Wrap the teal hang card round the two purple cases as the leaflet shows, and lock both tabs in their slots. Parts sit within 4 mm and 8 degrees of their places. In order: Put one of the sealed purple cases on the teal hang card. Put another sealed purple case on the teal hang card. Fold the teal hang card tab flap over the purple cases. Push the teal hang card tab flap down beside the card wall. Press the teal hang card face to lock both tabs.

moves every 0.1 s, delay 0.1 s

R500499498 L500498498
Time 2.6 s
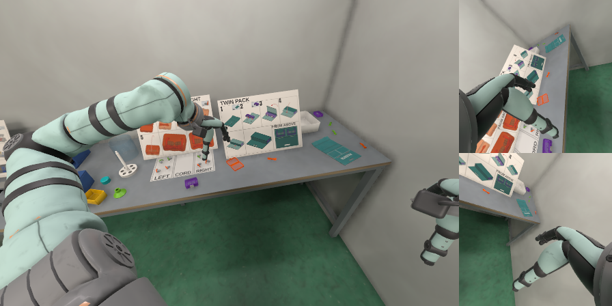C539 R564565281500600500560500580080t513490603i518589604m503590605e609516216 L483571346500600500440500420081t513510603i518411604m503411605e397546317 E537532

R500502499 L500502499e498494497
R501510500e500506501 L500510499e499495495
R501519500e501513502 L501518499e500509499
R501522499500500501500e503519504 L501522500e502523503
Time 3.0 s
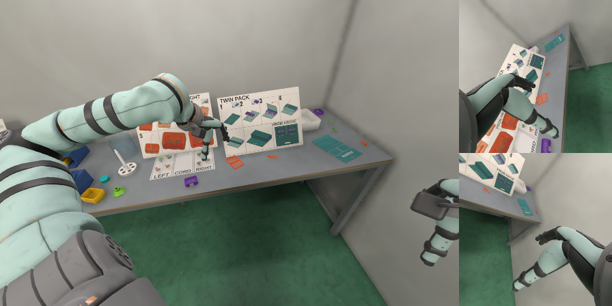C540 R563566280500600500560500580080t513490603i518589604m503590605e608513215 L482572345500600500440500420081t513510603i518411604m503411605e395541314 E537532

R501520500e503517504 L501520500e501525503
R500515498500500500500e501514503 L499515498e501524503
R498506496500500499500e500509501 L498506496e501518503
L498498496e501506501
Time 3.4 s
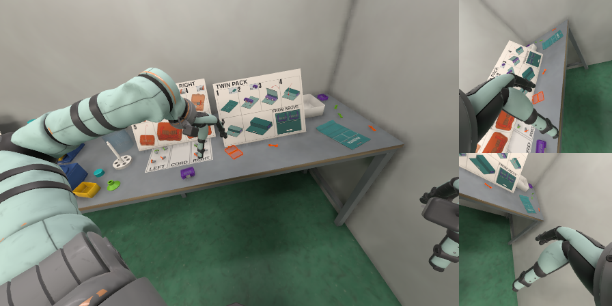C542 R560564275499600499560501580080t513490603i518589604m503590605e606510212 L478570340500600500440500420081t513510603i518411604m503411605e391541310 E537532

R499497497
hold
hold
hold
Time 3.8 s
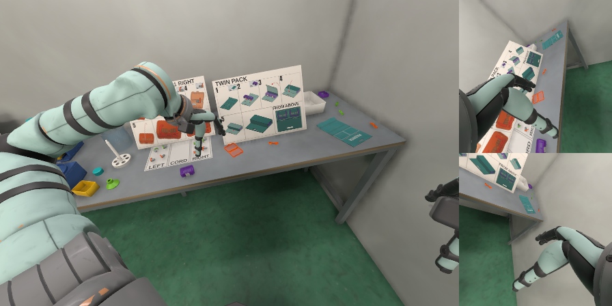C542 R559562274500600500560500580080t513490603i518589604m503590605e605509212 L477568339500600500440500420081t513510603i518411604m503411605e391542310 E537532

L497501502500498499500t500495501i500505501m500506500
L492504504499495499500t500489501i500511501m500511500
L486508507498491498500t500489501i500512501m500512500
L480511511498487496500t500495500i500503500m500499500
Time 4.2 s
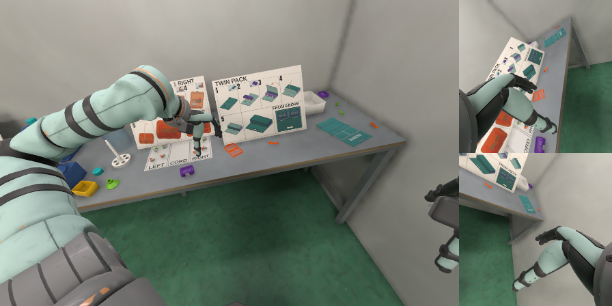C542 R559562275500600500560500580080t513490603i518589604m503590605e605509212 L475570340502600499445500417071t513503605i518420606m504418605e390544309 E537532

L474514516498483495500t500488501i500506501m500503500
L470518519498480494500t500499500i500501500
L467520521498478494500t500498500i500503500
L465521521498477493500t500501499i500501499m500504500
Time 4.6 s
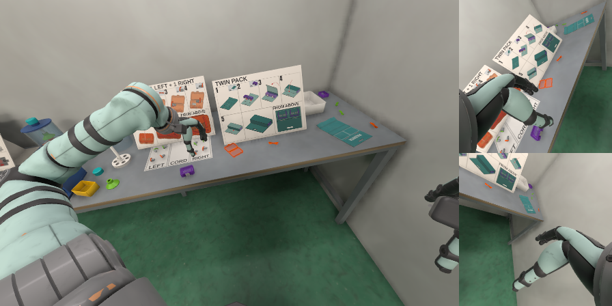C542 R559562275500600500560500580080t513490603i518589604m503590605e605509212 L463577348512599496469500405059t513495605i518425606m504422605e386557304 E537532

L466522521499478493500t500492500i500503500
L466523521500478493500t501475497i500514499m500509499
L467524520500479494500t500501500i500500499m500501500e497528483
L469525518501481495500i500496500e501529485
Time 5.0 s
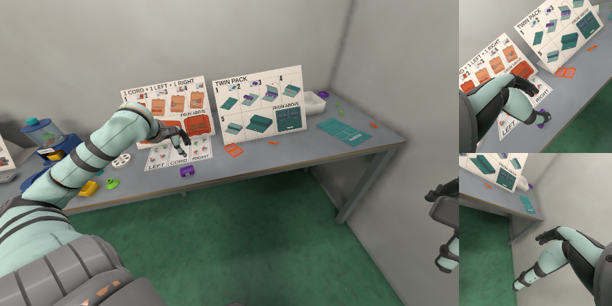C542 R559562275500600500560500580080t513490603i518589604m503590605e605509212 L448588359524597500502500400039t513482604i518433605m504429605e382570295 E537532

L473527517502484495500i500493500
L476527515501487496500
L481524511501491498500
L486520508501494499500
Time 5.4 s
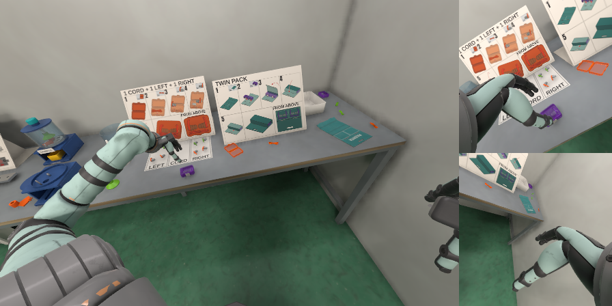C542 R559562275500600500560500580080t513490603i518589604m503590605e605509212 L437600366530595506524499403056t513494605i518426605m504426605e382583288 E537532

L490514505501495499500
L494508503501497499500
L497503501
hold
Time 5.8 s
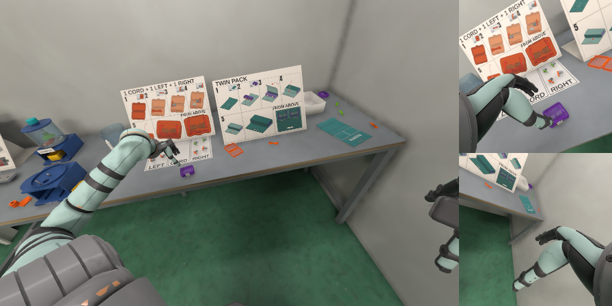C542 R559562275500600500560500580080t513490603i518589604m503590605e605509212 L433606369531595509530499404056t513495605i518426605m504426605e383588285 E537532

hold
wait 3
L500496498
hold
hold
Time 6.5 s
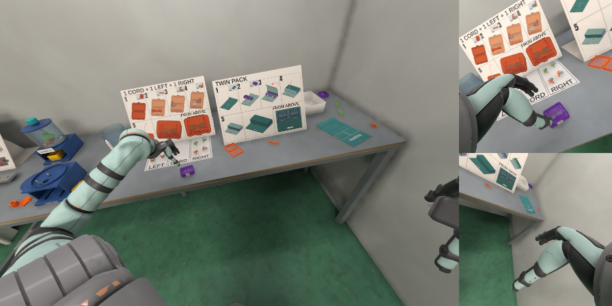C542 R559562275500600499560500580080t513490603i518589604m503590605e605509212 L433606369531595509530500404056t513495605i518426605m504426605e383588285 E537532

hold
L502503499
L504510500
L505518502
L506525503
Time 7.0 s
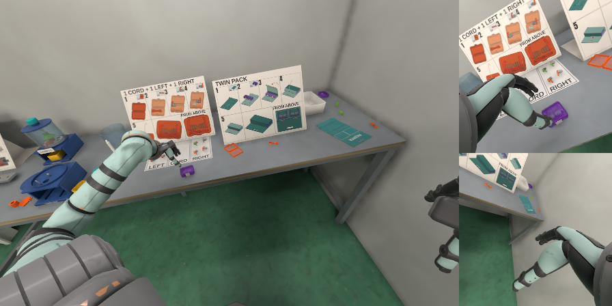C542 R559562275500600500560500580080t513490603i518589604m503590605e605509212 L434608369531595509530500404056t513495605i518426605m504426605e384589285 E537532

L506528502
L504527501501500500500
L502523499e510517494
L501517498
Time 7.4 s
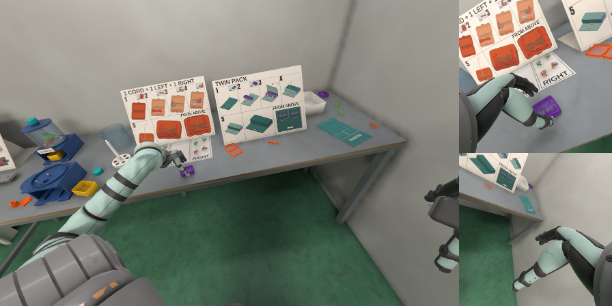C542 R559562275500600499560500580080t513490603i518589604m503590605e605509212 L436621371531595509529500404056t513495605i518426605m504426605e388596284 E537532

L501510499
L500505499
hold
hold
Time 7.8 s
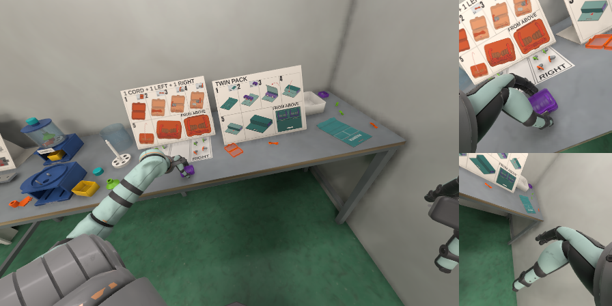C542 R559562275500600500560500580080t513490603i518589604m503590605e605509212 L436627371531595510529500404056t513495605i518426605m504426605e390600282 E537532

hold
Lt500496500i500505500m500505500
hold
Lt500495500i500505500
Lt500496500i500505500m499505500
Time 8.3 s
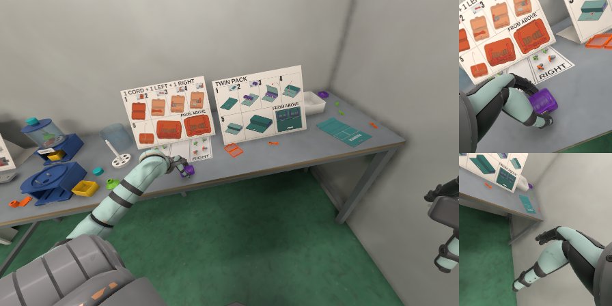C542 R559562275500600500560500580080t513490603i518589604m503590605e605509212 L436627371531595510529500404051t513492605i518430605m504428605e390600282 E537532

Lt500496500i500505500m499505500
Lt500496500i500505500m500505500
Lt500496500i500505500m500505500
Lt500501500i501500500m500505500
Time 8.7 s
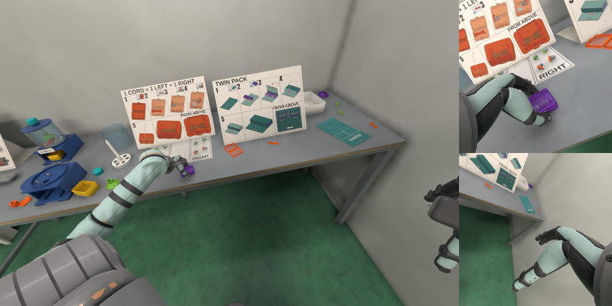C542 R559562275500600500560500580080t513490603i518589604m503590605e605509212 L436627371531595510529500404042t513488605i518435605m503432605e390600282 E537532

Li500499500m500505500
Lm500505500
Lt500498500i499501500m500499500
Lt500492499i500504499m499500500
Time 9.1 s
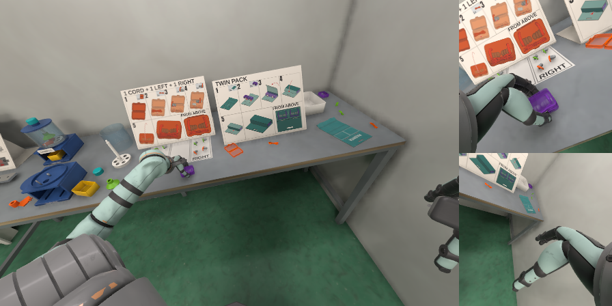C542 R559562275500600500560500580080t513490603i518589604m503590605e605509212 L436627371531595510529500404041t513490605i518435605m504437605e390600282 E537532

Lt500488499i500507499m500501500
Lt500488498i500507499m500502499
L500497499i500508499m500504499
L500495499t501490499i500507500
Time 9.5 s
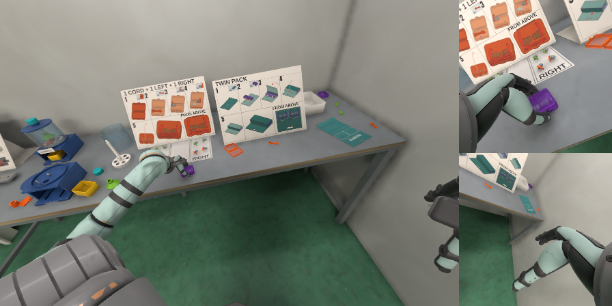C542 R559562275500600500560500580080t513490603i518589604m503590605e605509212 L436627371531595510529500404038t513487605i518437605m504436605e390600282 E537532

L500489499t501493499i500506499
L501482499500501500500m500503500
L504474498500503500500
L509468497500506500500t500491499i499505499
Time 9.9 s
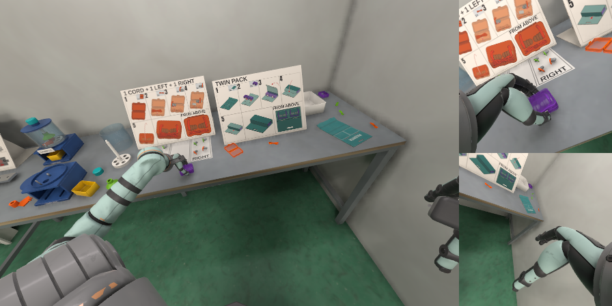C542 R559562275500600499560500580080t513490603i518589604m503590605e605509212 L436624371531595509529500404038t513488604i518437605m503437605e389598283 E537532

L516464495500510500500
L524463494500515500500
L530464492500519500500
L535464491500522499500t501489499i500506499m500503499
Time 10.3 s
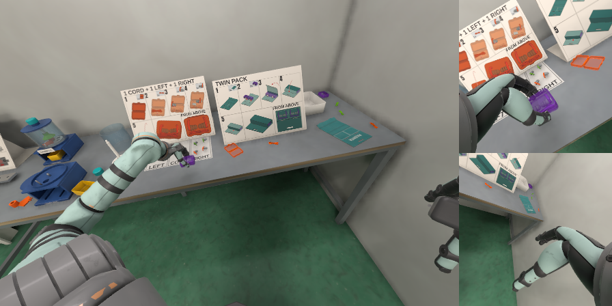C542 R559562275500600500560500580080t513490603i518589604m503590605e605509212 L442611369532595506518500402038t513488604i517437605m503437605e386589289 E537532

L535468491500523499500t501488499
L531472492500520500500i500507499m500504499e507485522
L524478493500515500500
L517485495500511499500
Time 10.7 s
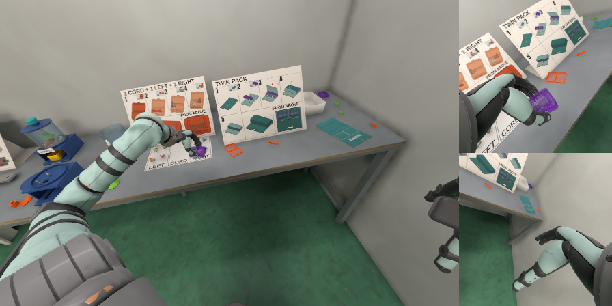C542 R559562275500600500560500580080t513490603i518589604m503590605e605509212 L458596365531595494482500402038t513487605i517437605m503437605e387581299 E537532

L509491497500506499500
L503495498t500492499i500505500m500503500
hold
hold
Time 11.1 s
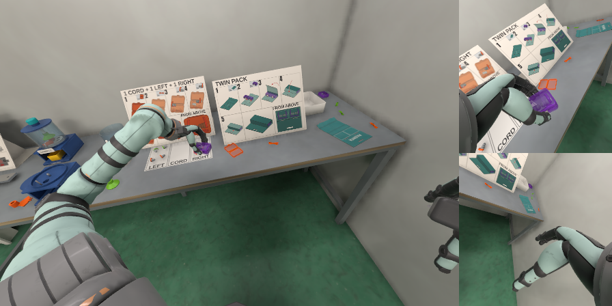C542 R559563275500600499560500580080t513490603i518589604m503590605e605509212 L463592364531595491472500404038t513487605i517437605m503436605e389578302 E537532

Li500506499
E493500
E471499
E440499
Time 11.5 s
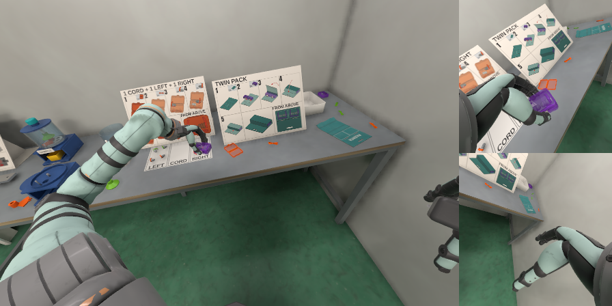C542 R559563275500600500559500581080t513490603i518589604m503590605e605509212 L462592364531595491473500404038t513487605i518437606m503436606e388578301 E537532

E407498
E380497
E364496
E359496
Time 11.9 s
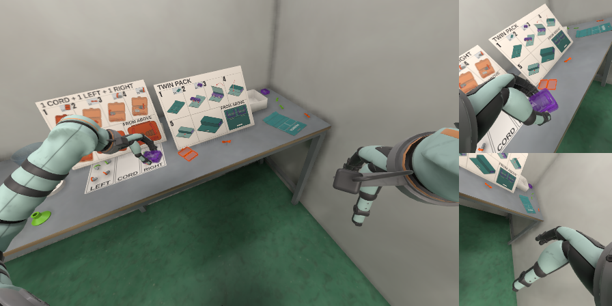C544 R540562293500600500529500596080t513490603i518589604m503590605e605509249 L419591344532595502507500400038t513487605i518437606m503436606e370578260 E517532

E369497
E390498
E422498
hold
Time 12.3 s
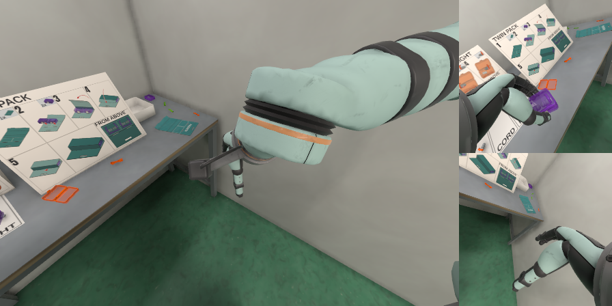C543 R499563305500600500473500596080t513490603i518589604m503590605e577509303 L369592283526595519559500420038t513487605i518437606m503436606e373578186 E484531

hold
hold
hold
hold
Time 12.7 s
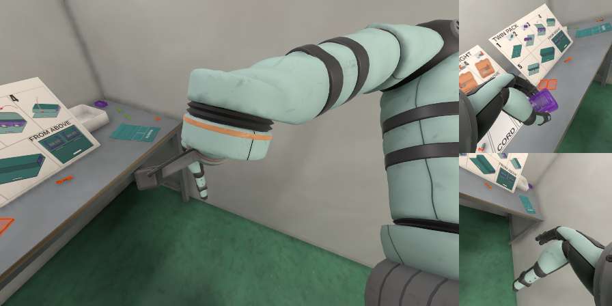C542 R487563304500600500459500591080t513490603i518589604m503590605e565510314 L362592263523595523571500429038t513487605i518437606m503436606e381579168 E475531

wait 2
R502499499500500501500
R501503498496501502500
R501510495488504504500e505510504
R500518490478509507500e509515506
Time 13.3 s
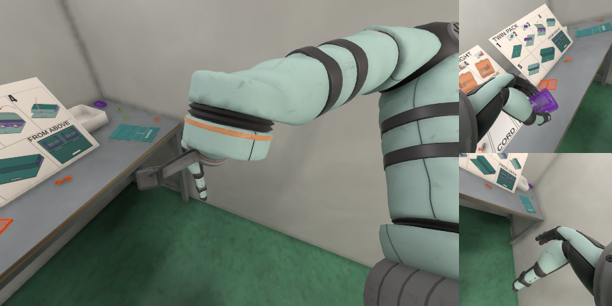C542 R487564304499600497459502591080t513490603i518589604m503590605e565511315 L362592263523595523571500429038t513487605i518437606m503436606e381579168 E475531

R500523484468514510500e515524509
R498523479459520513500e520530509
R495519478451527515500e524535507
R492511481443536516500e530539504
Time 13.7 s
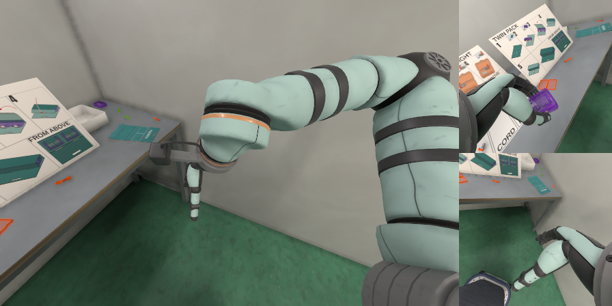C542 R485573296480587455476540588080t513490603i518589604m503590605e571520318 L362592263523595523571500429038t513487605i518437606m503436606e381579168 E475531

R489501491436545516500e534540499
R489494508432552514500e536536493
R492493529431557511500e537534489
R500498550431561509500e537530484
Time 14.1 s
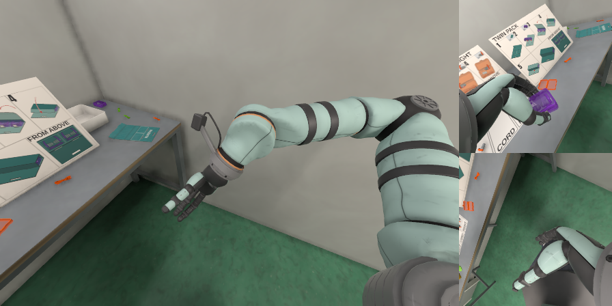C542 R478573292425518436500597526080t513490603i518589604m503590605e585536317 L362592263523595523571500429038t513487605i518437606m503436606e381579168 E475531

R511508566434561507500e533524482
R524519572439559505500
R536531569446555504500
R543534560455550504500
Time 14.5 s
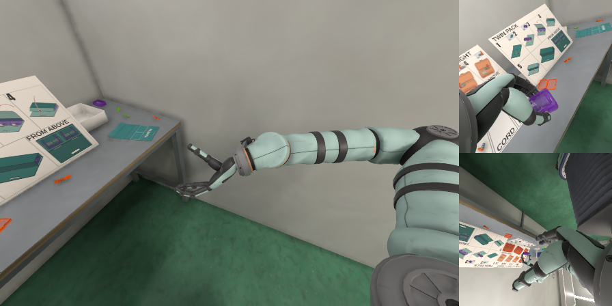C542 R482575321405485527471575441080t513490603i518589604m503590605e600545309 L363591263523595523571500429038t513487605i518437606m503437606e381578168 E475531

R544534546465542503500
R538529531475532501500
R527519518484520501500
R513508508493510500500
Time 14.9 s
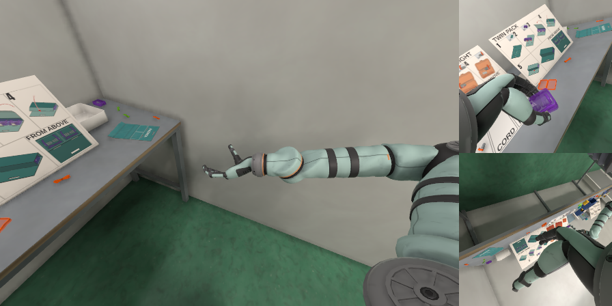C542 R500590343440512579429538441080t513490603i518589604m503590605e607547303 L362591263523595523571500429038t513487605i518437606m503437606e380578168 E475531

hold
R501499499 Lt501492499m501504498
hold
hold
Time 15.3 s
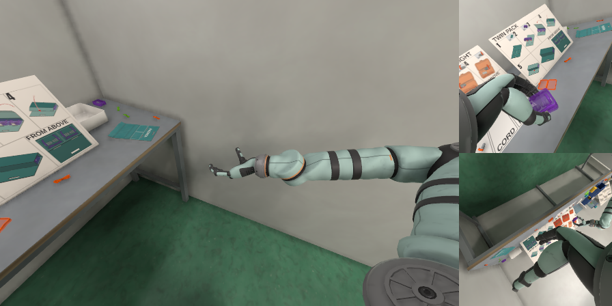C542 R504593346448517583424534445080t513490603i518589604m503590605e608547302 L362591263523595523571500429038t513488605i518437606m503437605e381578168 E475531

hold
R501498499
R502497499
hold
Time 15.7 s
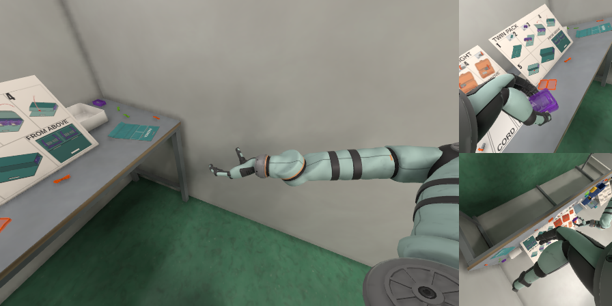C542 R504593346448517583424534445080t513490603i518589604m503590605e608547302 L362591263523595523571500429038t513488605i518438605m504437605e380578168 E475531

hold
hold
R500497501500501501500
R496491509500504504500
R492480523500510508500
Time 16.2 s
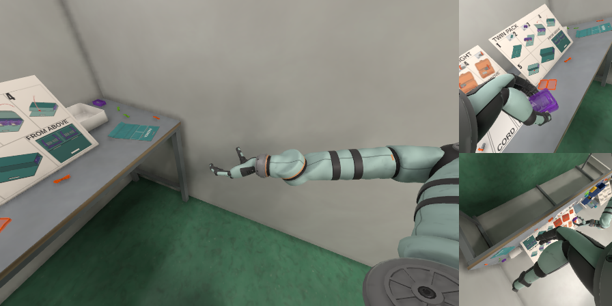C542 R504592346448517584423534445080t513490603i518589604m503590605e608547301 L362591263523595523571500429038t513488605i518438605m504437605e380578168 E475531

R489468538500517512500
R489458550499524517500e482519517 Lt500491499m500502500
R493449557495530522500e479526518
R501448558490534526500e472528520
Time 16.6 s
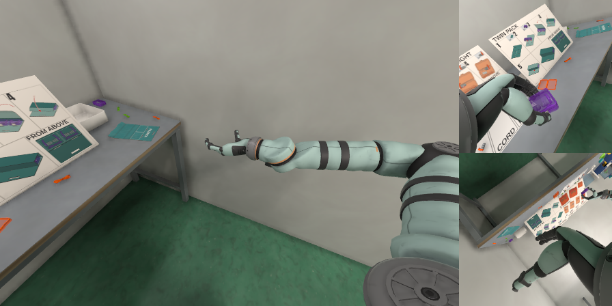C542 R500580363467510594408518466080t513490603i518589604m503590605e603552307 L362591263523595523571500429038t513488605i518438605m504437605e380578168 E475531

R509454555483537528500e466530521
R516466548475537528500e461532520
R520482537468534527500e458531517 L501498499500501500500
R518500522462528525500e456530513
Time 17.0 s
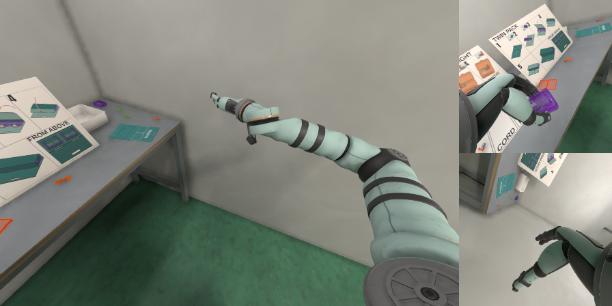C542 R504562387512532594405477519080t513490603i518589604m503590605e589564316 L362592263523595523571500429038t513488605i518438605m504437605e381579168 E475531

R512515507458521522500e455527510 L501498499
R504524494456514518500e455524507
R497526484458506514500e457521504
R493524479463500511500e461517501
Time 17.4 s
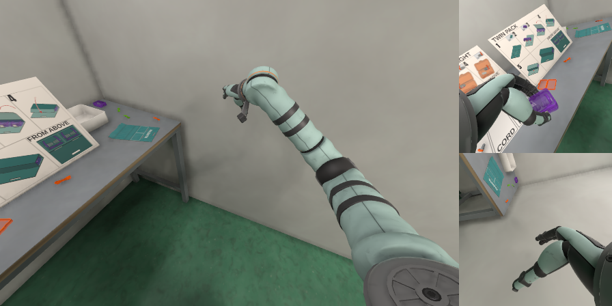C542 R510569391517585550427477564080t513490603i518589604m503590605e571576320 L362592263523595523570500429038t513488605i518438605m504437605e381579168 E475531

R491521478469496509500e467513499
R492516480476494507500e474509498
R494510485484495504500e481506499
R497505492492497502500e489502500
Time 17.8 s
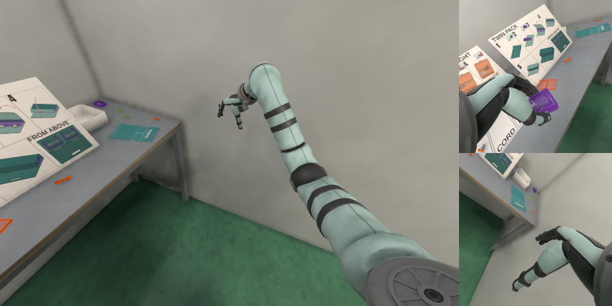C542 R505579381503600506425498567080t513490603i518589604m503590605e558582320 L362592263523595523570500429038t513488605i518438605m504437605e381579168 E475531

R500501497497499501500e495500500
hold
hold
Lt502491499m500503499
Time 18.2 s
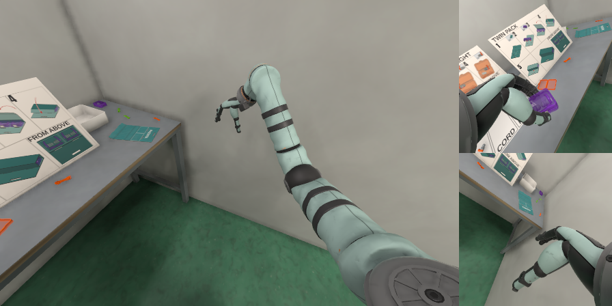C542 R504581379500600498424501565080t513490603i518589604m503590605e555583320 L362592263523595523570500429038t513488605i518438605m504437605e381579168 E475531

hold
B504498504
B510495510
B517493516
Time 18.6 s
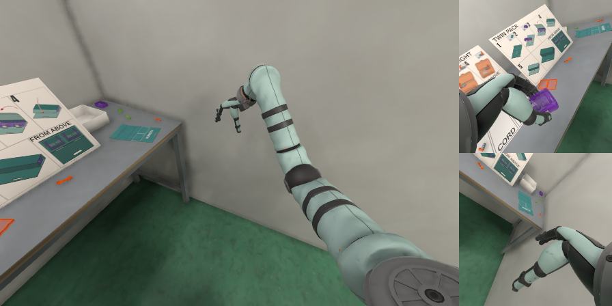C542 R504581379501600499424501565080t513490603i518589604m503590605e555583320 L362592263523595523570500429038t514488605i518438605m504437605e381579169 E475531

B524490522
B530487529
B536484534
B541482539
